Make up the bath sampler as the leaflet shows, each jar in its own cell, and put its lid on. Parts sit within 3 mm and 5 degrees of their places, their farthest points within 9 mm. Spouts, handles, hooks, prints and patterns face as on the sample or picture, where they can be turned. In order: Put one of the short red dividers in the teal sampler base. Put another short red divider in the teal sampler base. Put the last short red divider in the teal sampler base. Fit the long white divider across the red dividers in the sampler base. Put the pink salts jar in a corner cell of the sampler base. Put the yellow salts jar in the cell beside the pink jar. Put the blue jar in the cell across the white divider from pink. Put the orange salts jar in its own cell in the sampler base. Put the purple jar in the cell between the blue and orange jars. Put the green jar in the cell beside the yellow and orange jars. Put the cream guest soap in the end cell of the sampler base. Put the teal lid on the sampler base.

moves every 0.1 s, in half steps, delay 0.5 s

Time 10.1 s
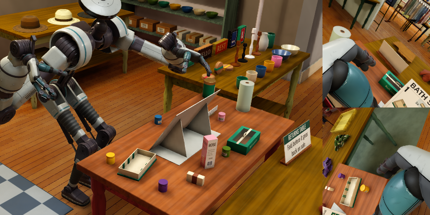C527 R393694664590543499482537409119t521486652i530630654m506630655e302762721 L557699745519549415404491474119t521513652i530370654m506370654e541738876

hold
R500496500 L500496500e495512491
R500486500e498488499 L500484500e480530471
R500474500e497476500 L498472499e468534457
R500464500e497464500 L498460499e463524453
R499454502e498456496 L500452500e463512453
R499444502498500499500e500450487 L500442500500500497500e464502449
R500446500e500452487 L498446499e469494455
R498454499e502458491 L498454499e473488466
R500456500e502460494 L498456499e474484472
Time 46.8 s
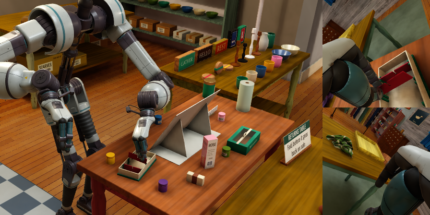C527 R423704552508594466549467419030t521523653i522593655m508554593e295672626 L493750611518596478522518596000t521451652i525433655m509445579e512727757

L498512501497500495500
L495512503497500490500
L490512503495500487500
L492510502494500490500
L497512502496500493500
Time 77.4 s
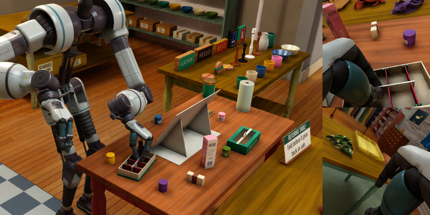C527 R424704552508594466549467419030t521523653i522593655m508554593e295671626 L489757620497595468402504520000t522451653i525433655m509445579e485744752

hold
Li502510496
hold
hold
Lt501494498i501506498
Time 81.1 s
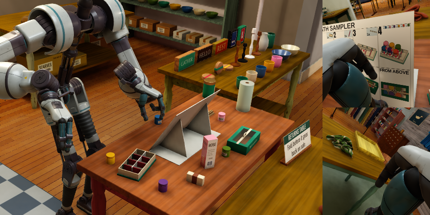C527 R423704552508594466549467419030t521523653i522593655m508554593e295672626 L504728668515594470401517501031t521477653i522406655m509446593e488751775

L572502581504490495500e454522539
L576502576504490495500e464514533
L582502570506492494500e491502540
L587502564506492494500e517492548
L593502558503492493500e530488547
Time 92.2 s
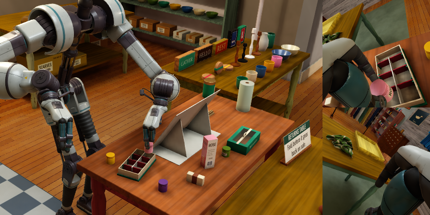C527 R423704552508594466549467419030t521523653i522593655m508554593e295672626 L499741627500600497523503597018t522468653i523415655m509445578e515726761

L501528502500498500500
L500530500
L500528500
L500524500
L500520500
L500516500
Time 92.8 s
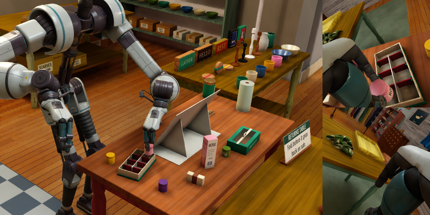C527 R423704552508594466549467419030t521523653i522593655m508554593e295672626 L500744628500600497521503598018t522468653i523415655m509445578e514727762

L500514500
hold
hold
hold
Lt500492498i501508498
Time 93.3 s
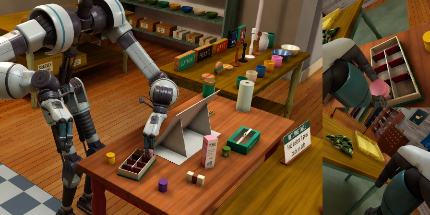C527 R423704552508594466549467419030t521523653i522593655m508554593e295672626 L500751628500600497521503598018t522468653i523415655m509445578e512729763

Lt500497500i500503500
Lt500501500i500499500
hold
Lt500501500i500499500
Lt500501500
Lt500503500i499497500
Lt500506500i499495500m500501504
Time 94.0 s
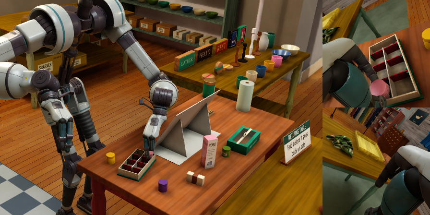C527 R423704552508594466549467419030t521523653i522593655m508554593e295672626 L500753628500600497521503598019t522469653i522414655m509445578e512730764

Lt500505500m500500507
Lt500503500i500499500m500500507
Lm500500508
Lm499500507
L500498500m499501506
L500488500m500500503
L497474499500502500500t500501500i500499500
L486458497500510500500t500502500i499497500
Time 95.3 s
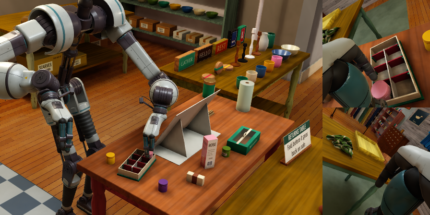C527 R423704552508594466549467419030t521523653i522593655m508554593e295672626 L500750628500600497521503598028t521476653i522409655m509446592e512729763

L399504483504530502500
L406510484508528502500
L421518484507524503500
L438526490504520502500
L465530495
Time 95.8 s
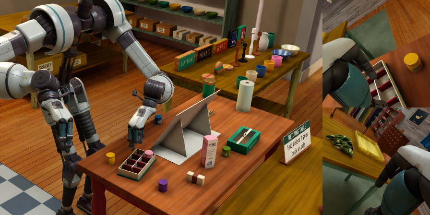C527 R423704552508594466549467419030t521523653i522593655m508554593e295671626 L482741625501600493545506589031t521477653i521406655m509445593e511727756

L486528499500504500500
L497518499
hold
hold
hold
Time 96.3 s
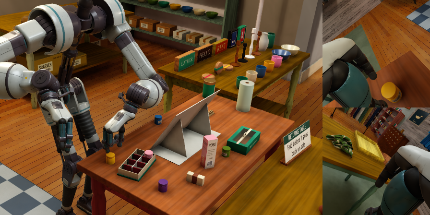C527 R423704552508594466549467419030t521523653i522593655m508554593e295671626 L459745621499600497565503576031t521477653i521406655m509445593e504726745

L499506503t500497500i500503500
L499514503
L499520503t501493499i501507499m500500499
L500520500t500499500i500502500m500500501
L500518500m500500501
L500516500t500501500
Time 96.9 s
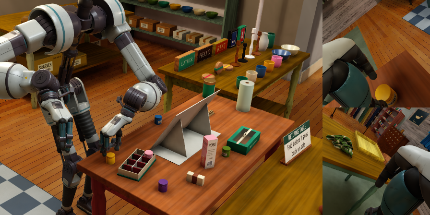C527 R423704552508594466549467419030t521523653i522593655m508554593e295672626 L457749621499600497566503575031t521477653i521406655m509445593e502728745

hold
hold
Lt500499500i501503500
Lt500496500i501506500
Li501506500
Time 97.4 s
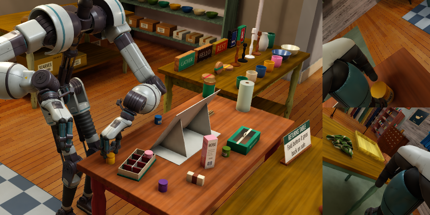C527 R423704552508594466549467419030t521523653i522593655m508554593e295672626 L457754621498600497566503575025t522473653i522410655m509446593e501729747

Lt499496500i500506500
Lt499500500i500503499
Lt500495499i500506498m500500498
Lt501490498i501510497m500501496
Lt502488498i502511498
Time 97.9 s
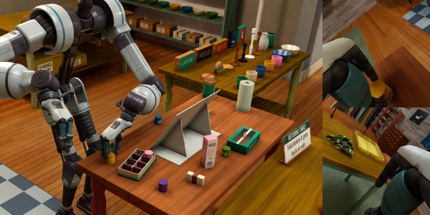C527 R423704552508594466549467419030t521523653i522593655m508554593e295672626 L457755621499600497566503575021t522471653i523414655m509446593e501730747

L500498500m500500496
L500486500m500500496
L502472499500498500500m500500496
L502462499500492500500m500500496
L502458499500484500500
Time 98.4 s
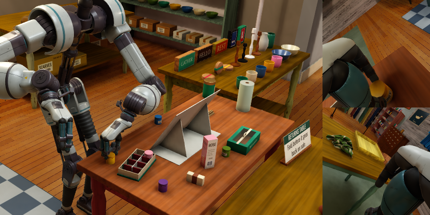C527 R423704552508594466549467419030t521523653i522593655m508554593e295672626 L457755621499600497566503575019t521470653i523417654m509446590e501730747

L504458500500474500500m500500496
L509460499500466500500
L515466498500462500500m500500496
L520470498500462500500
L525474499500462500500m500499498
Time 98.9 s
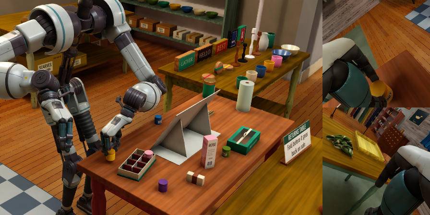C527 R423704552508594466549467419030t521523653i522593655m508554593e295672626 L457749621499600497563503578018t522470653i523417655m509446584e502729746

L528478497499462498500
L533484497497462499500
L536486497497462499500
L540490497497462499500
L544492495497462499500
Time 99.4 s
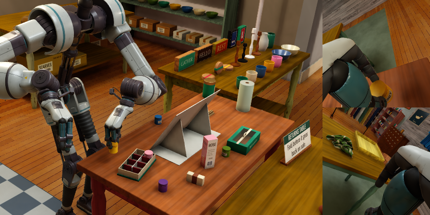C527 R423704552508594466549467419030t521523653i522593655m508554593e295672626 L461739621499600497535504594018t522470653i523417655m509446579e502729747

L545498494497462499500
L548498495499462498500
L550502494502462499500
L550502494503462501500
L550506494504462500500e495494487
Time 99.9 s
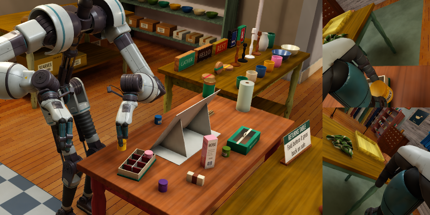C527 R423704552508594466549467419030t521523653i522593655m508554593e295672626 L471735620500600494499506600019t522470653i523417655m509445579e501731748

L550510494503462498500e496494486
L546514496503464498500
L540522497502468499500
L526524496501480497500
L512528497501490497500
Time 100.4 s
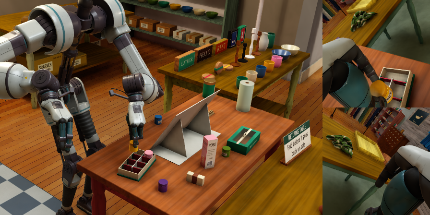C527 R423704552508594466549467419030t521523653i522593655m508554593e295672626 L483735618500600494468506594019t522470653i523417655m509445579e498733748

L504518500
hold
L500500500500500500500
hold
hold
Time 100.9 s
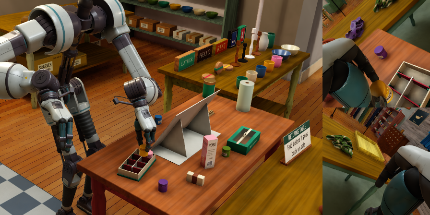C527 R423704552508594466549467419030t521523653i522593655m508554593e295672626 L494740617502600497441504581019t522470653i523417655m509445579e496733745

L501502497501498502500
L501508497504494502500
L502516499504494502500t502488498m500499500
L502524499504496502500
L502530499
L500530500
L500528500
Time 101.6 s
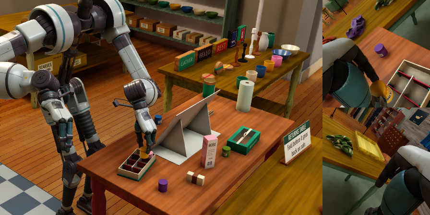C527 R423704552508594466549467419030t521523653i522593655m508554593e295672626 L495741617502600497439503580019t522470653i523417655m509445579e495733745

L500522500
L501520502
L501516502
L500510500
hold
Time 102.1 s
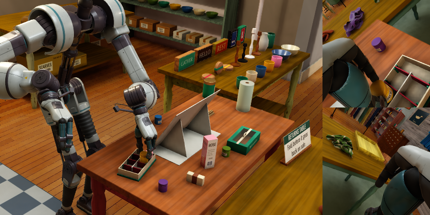C527 R423704552508594466549467419030t521523653i522593655m508554593e295672626 L495748617500600500437500578019t522469653i523417655m509444579e493735745

hold
hold
Re502518503
Re506538506
Re511552507
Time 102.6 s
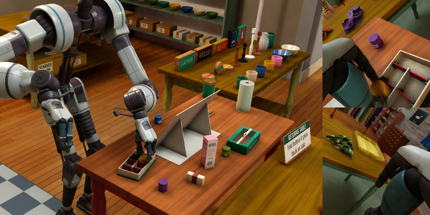C527 R423704552508594466549467419030t521523653i522593655m508554593e295672626 L495752617500600500437501578019t522469653i523417655m509444579e492736747

Re512556509
Re515556510
Re518558510
Re519562512
R502500499e524566513
Re527568514 L500502500
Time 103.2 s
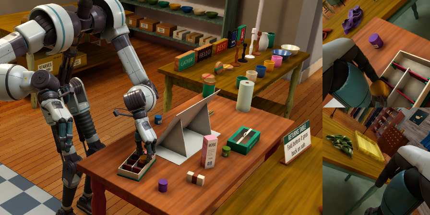C527 R423704552508594466549467419030t521523653i522593655m508554593e296678627 L495752617500600499437501578019t522469653i523417655m509444579e492736747

R503500501e534570514
Re537570515
Re540566516
Re541564518
Re546562519
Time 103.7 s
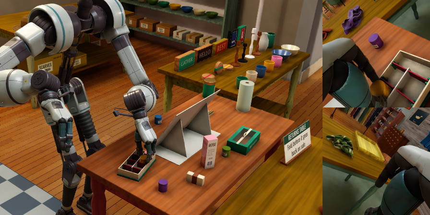C527 R423704552508594467549467419030t521523653i522593655m508554593e302695630 L495752617500600499437501578019t522469653i523417655m509444579e492736747

Re537548515
R502500499
hold
hold
R500500500500498500500 Lt502489498i501510498
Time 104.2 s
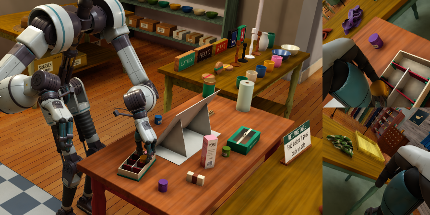C527 R423704552508594467549467419030t521523653i522593655m508554593e312713634 L495752617500600499437501578019t522469653i523417655m509444579e492736747

Lt500495499i500505499
Lt499500500i500499500
Lt500501500
Li500499500
Lt501500500i500499500
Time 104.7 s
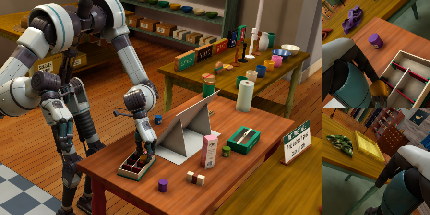C527 R423704552508594467549467419030t521523653i522593655m508554593e317719636 L495752617500600499437501578019t522469653i523417655m509444579e492736747

Lt500501500i500498500
Lt500505500i499493500m500500501
Lt499506499i498491500m500501507
Lt499503500i498490500m500500507
Lt499500500i499497500m500500507
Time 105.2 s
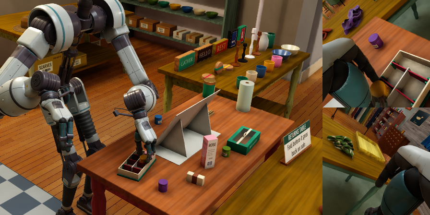C527 R423704552508594467550467420030t521523653i522593655m508554593e316718636 L495752617500600499437501578021t522472654i523416655m509444579e492736747

R504500507500498500500t500499500 L500490500i500501500m500500507
R510502520502494499500 L500476500i500502500e510490494
R520504542502486496500 L500450500499500498500m500501505e515482486
R531508563504476495500 L501424502499498498500m499500502e514476477
R539510581505470497500 L502404503498494497500e521464473
